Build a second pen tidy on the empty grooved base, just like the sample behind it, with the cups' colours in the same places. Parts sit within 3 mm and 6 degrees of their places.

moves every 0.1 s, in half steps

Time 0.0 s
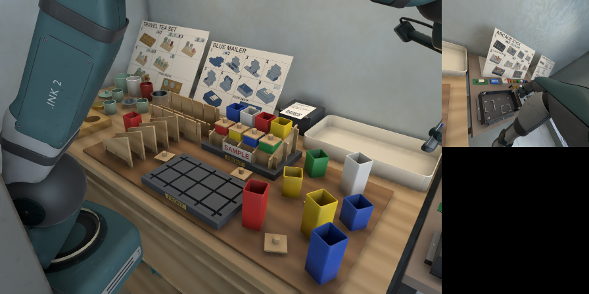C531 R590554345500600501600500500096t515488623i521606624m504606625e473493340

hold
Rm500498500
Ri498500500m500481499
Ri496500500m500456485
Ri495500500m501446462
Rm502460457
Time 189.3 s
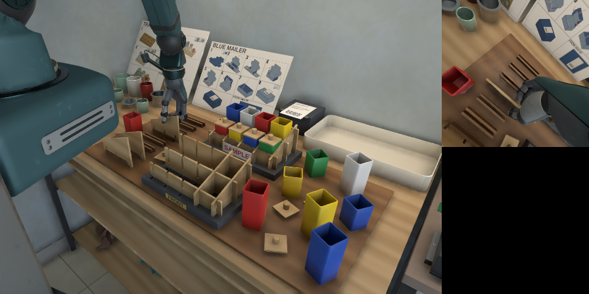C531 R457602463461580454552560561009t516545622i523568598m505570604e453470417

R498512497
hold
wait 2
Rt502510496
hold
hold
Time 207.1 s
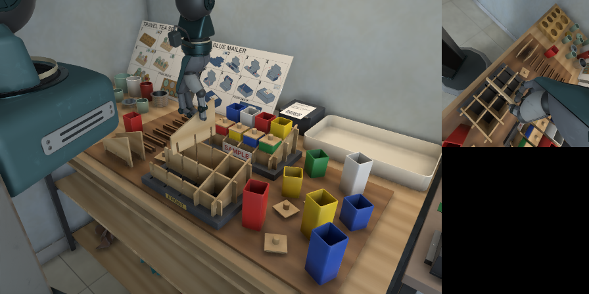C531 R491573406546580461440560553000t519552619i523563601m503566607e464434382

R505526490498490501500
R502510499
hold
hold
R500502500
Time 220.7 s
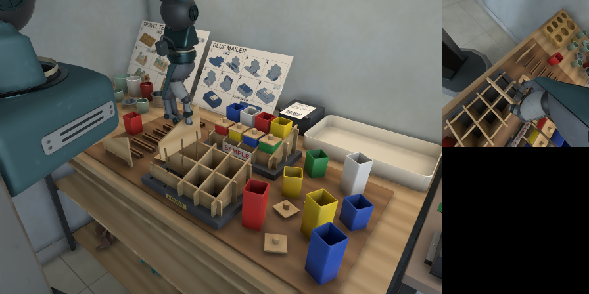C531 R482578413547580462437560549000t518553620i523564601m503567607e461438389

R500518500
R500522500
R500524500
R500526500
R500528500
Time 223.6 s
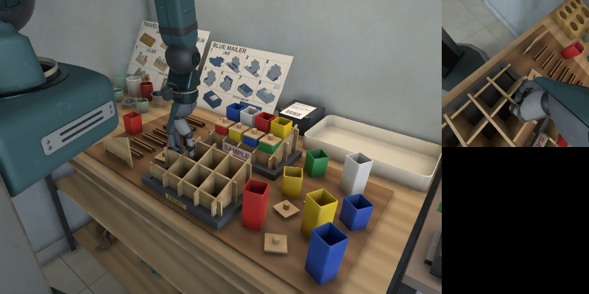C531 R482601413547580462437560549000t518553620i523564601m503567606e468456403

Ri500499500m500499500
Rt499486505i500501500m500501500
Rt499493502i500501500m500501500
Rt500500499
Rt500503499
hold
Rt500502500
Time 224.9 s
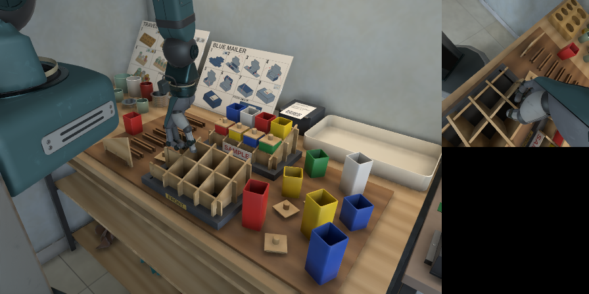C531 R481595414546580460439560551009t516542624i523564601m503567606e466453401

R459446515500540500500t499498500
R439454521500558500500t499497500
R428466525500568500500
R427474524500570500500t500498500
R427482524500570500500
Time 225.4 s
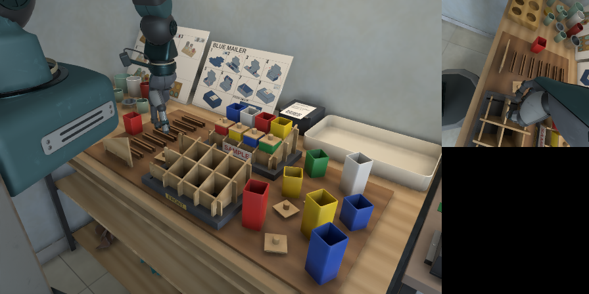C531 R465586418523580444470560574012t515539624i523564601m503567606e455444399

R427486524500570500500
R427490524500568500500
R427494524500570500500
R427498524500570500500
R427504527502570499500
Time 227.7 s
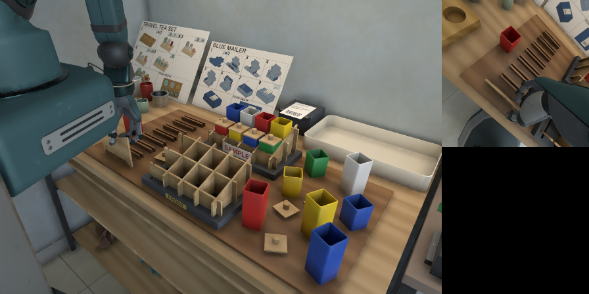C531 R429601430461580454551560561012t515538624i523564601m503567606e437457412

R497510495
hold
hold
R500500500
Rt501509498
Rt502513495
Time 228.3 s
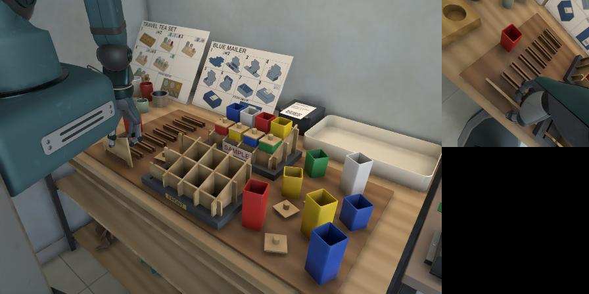C531 R428603429461580454551560561010t516540624i523564601m503567606e436458413

Rt502513495
Rt502511495
hold
Rt502508496
Rt503510494
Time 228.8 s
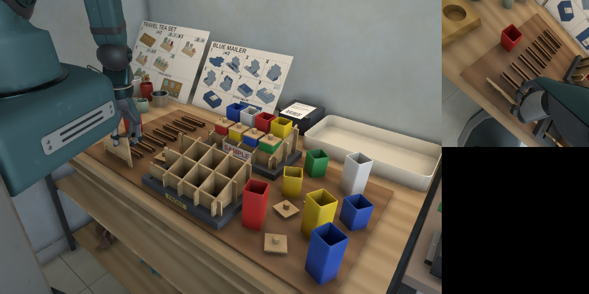C531 R428603429461580454551560561000t518553619i523564601m503568606e436458413

Rt503511494
hold
hold
R500488500t502510495
R500474500
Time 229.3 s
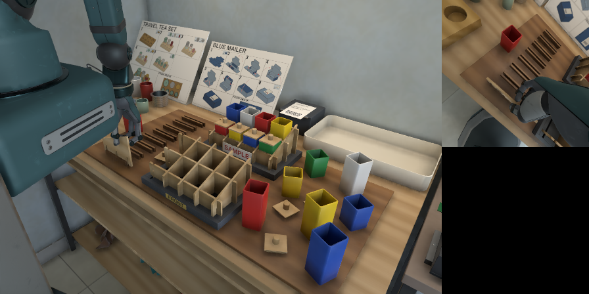C531 R428601429461580454551560561000t518554618i524565601m503568606e436457412

R500462500
R499460498
R500474500
hold
hold
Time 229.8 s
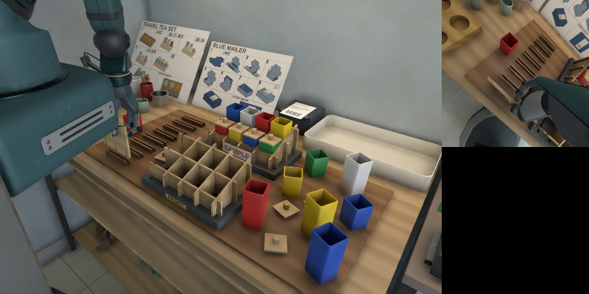C531 R428595429461580454552560561000t518555619i524566601m503568606e436451408

hold
R512482497500488500500
R524464494500472500500
R539454491500456500500
R550456489500442500500
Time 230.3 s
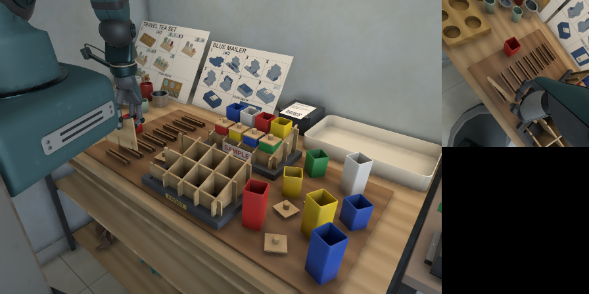C531 R435588428473580446536560571000t518555619i524566601m503568606e439446404

R557458489500436500500
R559462488500434500500
R559466488500434500500
R557468489498434501500
R557470489498434501500
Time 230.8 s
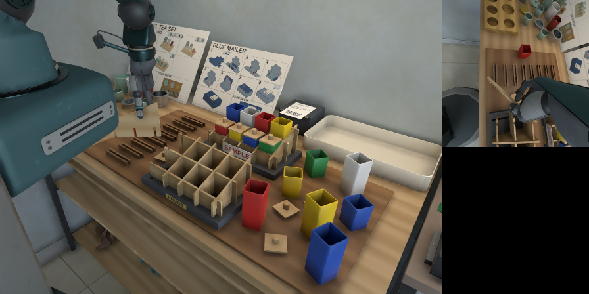C531 R450579425504580440494560580000t518555619i524566601m503568606e446440397

R557472489498434501500
R557476489500436500500
R556478490500436500500
R556482490498434501500
R554490491498436501500
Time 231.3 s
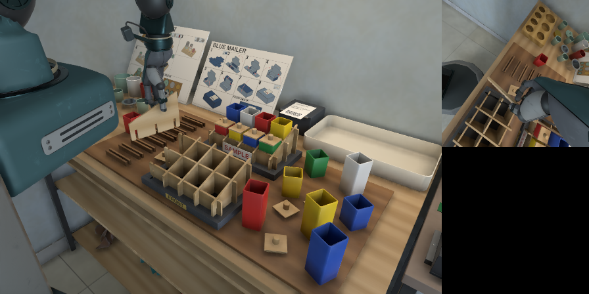C531 R468573422540580455447560560000t518555619i524566601m503568606e451436391

R541508493500452500500
R524522494500472500500
R511520498500488500500
R503508501500496500500
hold
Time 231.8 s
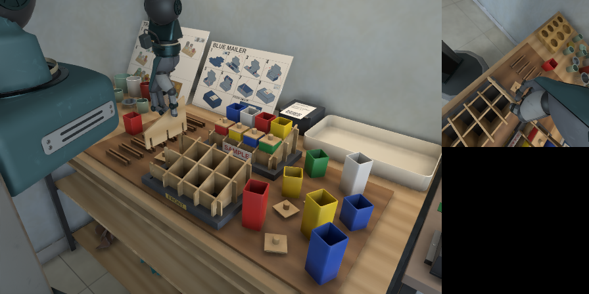C531 R473576421547580463437560549000t518555619i524566601m503568606e454438392

hold
hold
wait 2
R500504500
R500510500
R498514501
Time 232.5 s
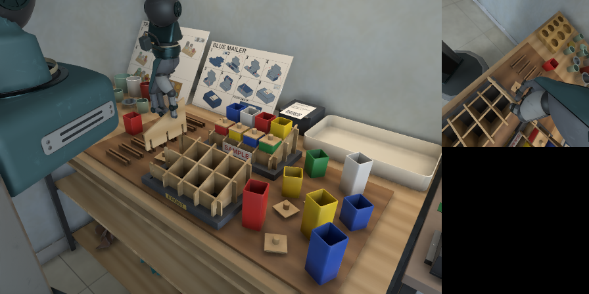C531 R472577421547580463437560549000t518555619i524566601m503568606e454439393

R498514501
R500516500
R500520500
R500526500
R501528502
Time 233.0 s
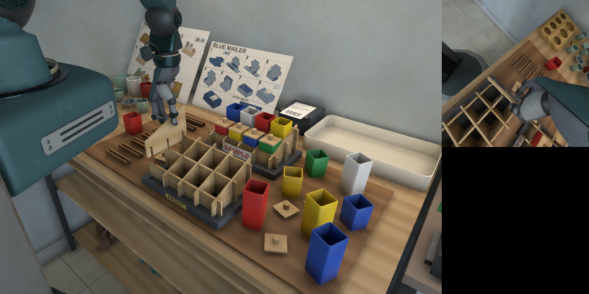C531 R472583421547580463437560549000t518555619i524566601m503568606e455442396

R502528499500498500500
R502524499
R500516500
hold
hold
Rt500502498
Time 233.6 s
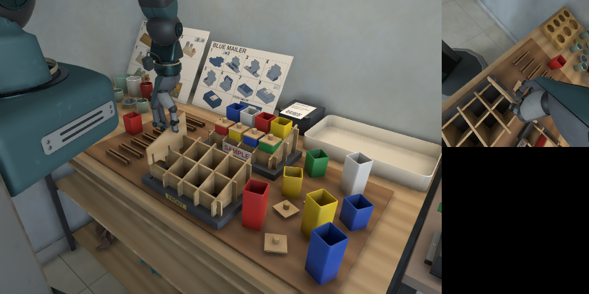C531 R472587421548580463437560548000t519555619i524566601m503568606e457446400

R500502500
R500512500t500503497
R502522499t500506496
R502526499t500508496
R500526500
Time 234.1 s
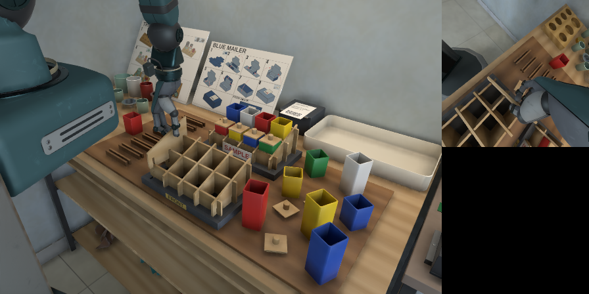C531 R473590421548580463437560548000t518553618i523565600m503567606e458449402

R500522500
R500518500
R500516500
R500518500
R500522500
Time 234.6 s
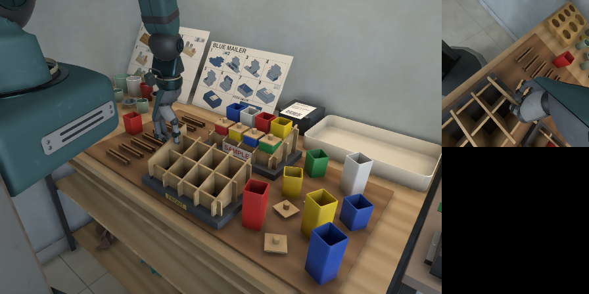C531 R473596421548580463436560548000t518554618i523565600m503568606e459453405

R500524500
R500520500
R500514500
R500508500
hold
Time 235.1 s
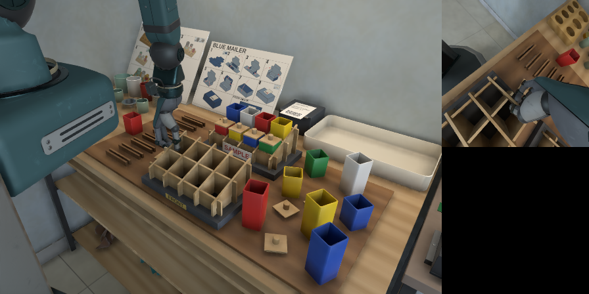C531 R473601421548580463437560548000t518554618i523565600m503568606e460457407

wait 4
Rt498486505
hold
Rt499486505
Rt499490503i500501500m500501500
Rt499496501
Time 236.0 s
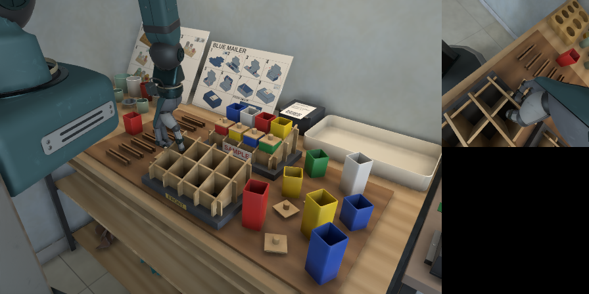C531 R473601421548580463437560548012t516539624i523564600m503567606e460457407

Rt499500500
hold
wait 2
R498486501
R497470502
R497448502
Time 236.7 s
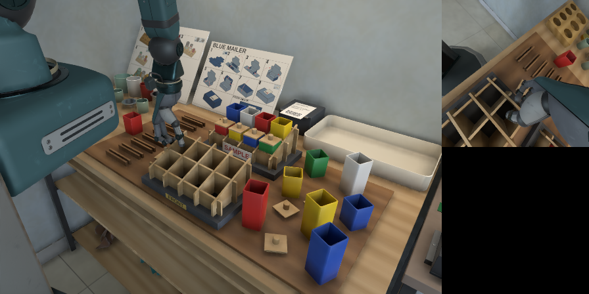C531 R472597422548580463436560548013t515538624i523565601m503568606e459454406

R498428501
R500418500
R501418497
R500428500
R500444500
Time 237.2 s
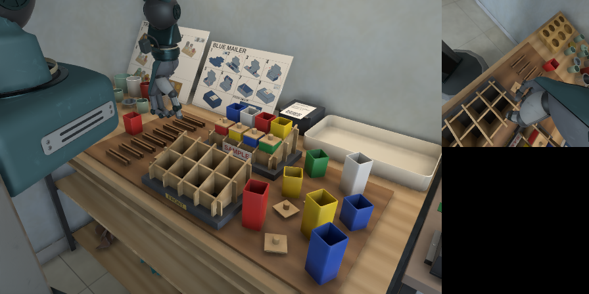C531 R472577422548580464437560548013t515538624i523565600m503568606e454439394

R500470500
hold
hold
hold
B499500501
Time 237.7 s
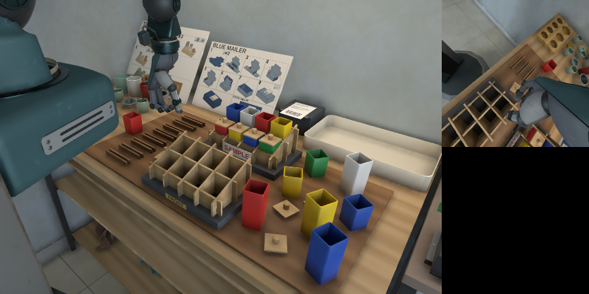C531 R472574422548580463436560548013t515538624i523565600m503568606e453437391

R502498499 B495500503
B485500507
B474500512
R498498497 B463499517
B454499522
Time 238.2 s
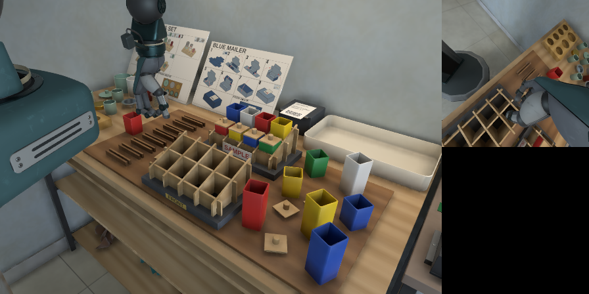C531 R464574412549580465434560545013t515538624i523565600m503568606e448437383

B445499524
R499500498 B439499526
B434498530
B431498532
B430498531
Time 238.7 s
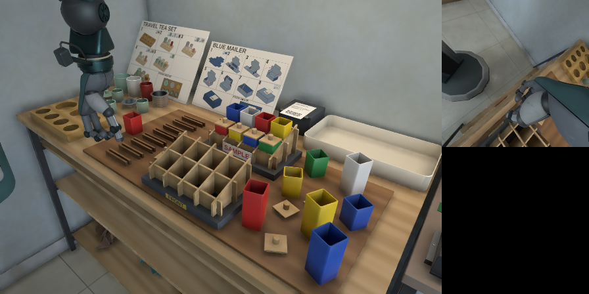C531 R444574384553580470430560539013t515538624i523565600m503568606e431437354

B431498530
B434498530
B438498528
B444499525
B452499521
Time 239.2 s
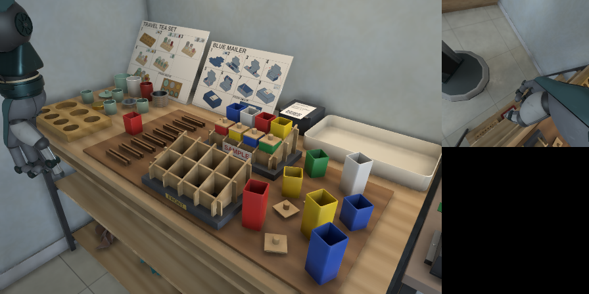C531 R427574354555580476427560531013t515538624i523565600m503568606e417437322

R501500502 B461499517
B471499513
B482500507
B494500501
R502502503 B504500494
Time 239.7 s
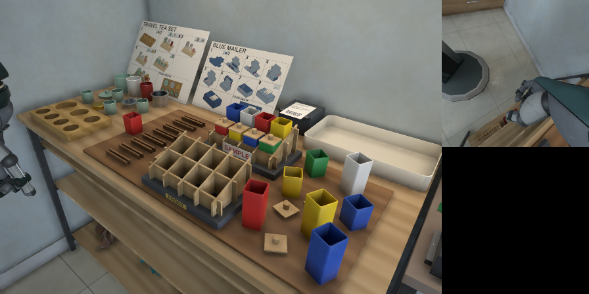C531 R423574344556580478426560529013t515538624i523565600m503568606e413437309

B513500483
B522499471
R503500501500502500500 B530499459
B537498449
B543498440
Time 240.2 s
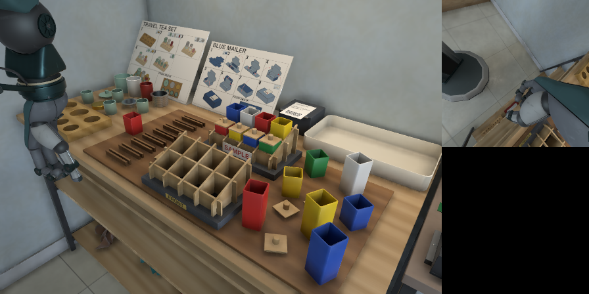C531 R440574355552580470431560540013t515538624i523565600m503568606e424437320

B549497433
R503500501 B553496427
B555496422
B556496421
B556496421
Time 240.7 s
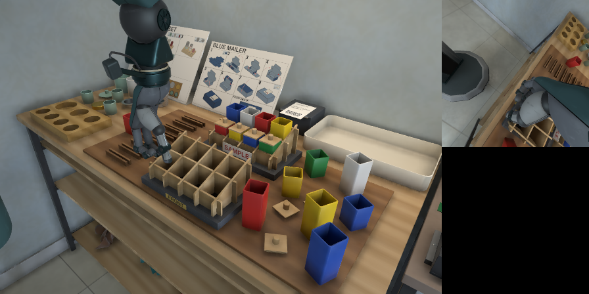C531 R473574368543580458443560556013t515538624i523565600m503568606e451437340

B555496422
B553496426
B548497433
B542497441
B536498450
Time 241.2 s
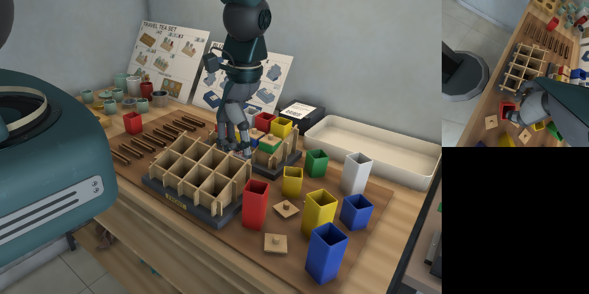C531 R513574372529580447461560569013t515538624i523565600m503568606e482437351

B529498460
R498500501 B521499472
B512499484
hold
hold
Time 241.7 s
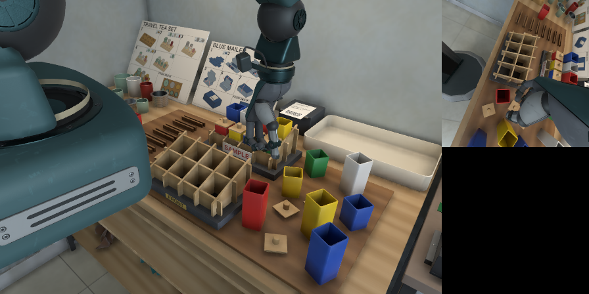C531 R523574372526580445465560572013t515538624i523565600m503568606e493437353

hold
R500500500
hold
hold
hold
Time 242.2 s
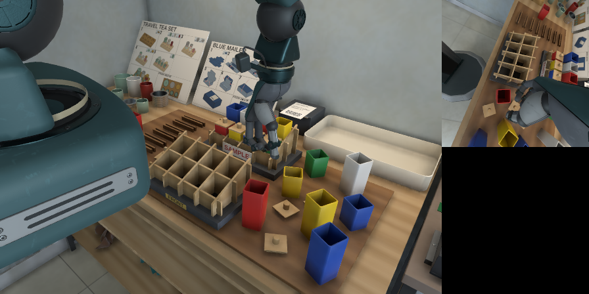C531 R523574372526580446466560572013t515538624i523565600m503568606e493437353

hold
R520494501500502500500 B500500500
R544490502500504500500
R572502503500506500500
R590520506500506500500
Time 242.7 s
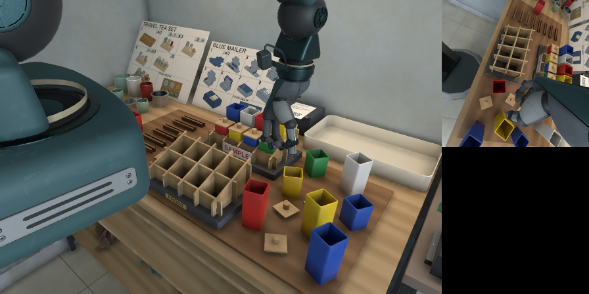C531 R534574372524580445468560573013t515538624i523565600m503568606e496439352

R603534507500508500500
R607540506500508500500
R609546505502510499500
R607552506502508499500
R595556507502506499500
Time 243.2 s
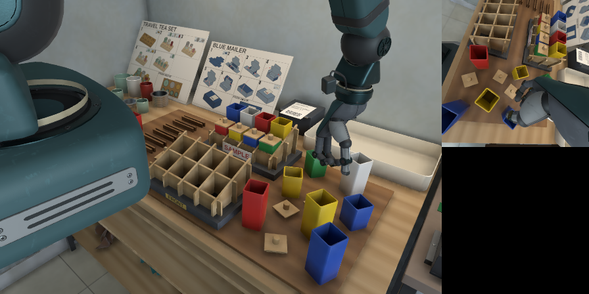C531 R561586374519580443473560575013t515538624i523565600m503568606e513456354

R578556506501506497500
R550552503
R524546501
R507528500
R503510501
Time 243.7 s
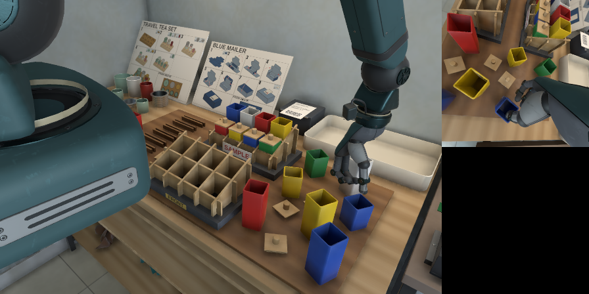C531 R571597374518580443476560576013t515538624i523565600m503568606e521471355

hold
R500500500500500500500
hold
hold
R497500499
R497500499500502500500
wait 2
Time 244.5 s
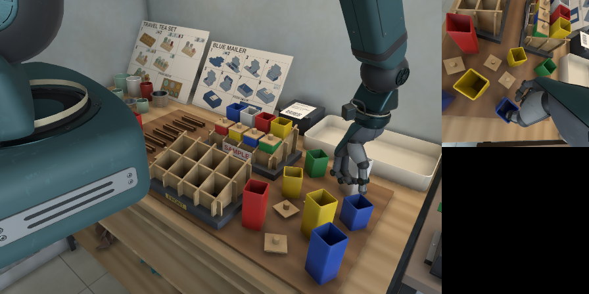C531 R570597374518580442476560576013t515538624i523565600m503568606e521471355

R500516500
R499532503
R499540503
R500538500
R501530494
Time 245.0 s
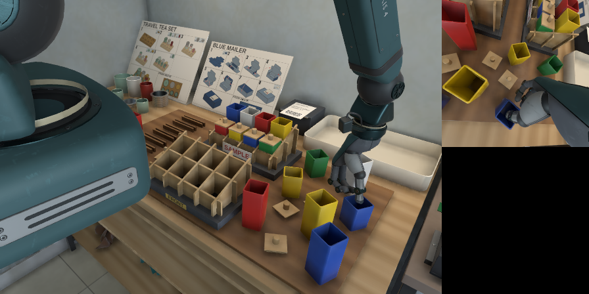C531 R570604374517580442476560576013t515538624i523565600m503568606e523476356

R502522492
hold
R501504497
R500500500
hold
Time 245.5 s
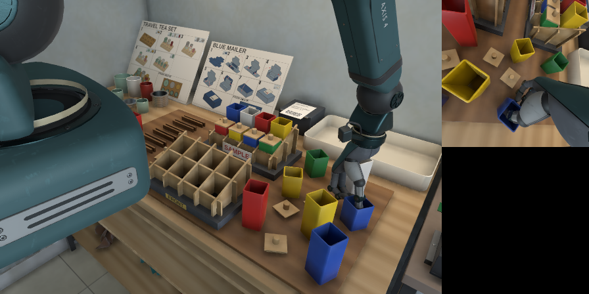C531 R571607373518580442476560576013t515538624i523565600m503568606e524479356

Rt501509498
Rt503514495
Rt503513495
Rt503513494
Rt502509495
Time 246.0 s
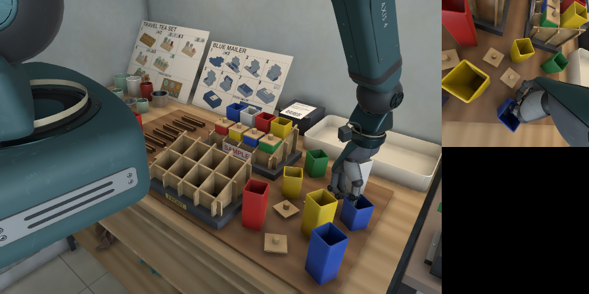C531 R571607373518580442476560576000t519555618i523565600m503568606e524479356

hold
Rt501507495
Rt501510494
Ri500499500
Rt501509495m500499500
Rt501508496
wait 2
R500490500
R500478500
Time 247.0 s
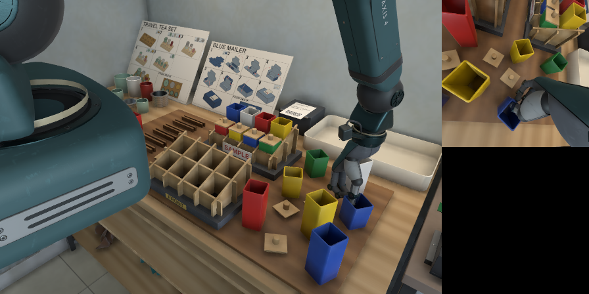C531 R571606373518580442476560576000t519557617i524566600m503569606e524478355

R500464500
R500458500
R500456500
R500460500
R500474500500500500500
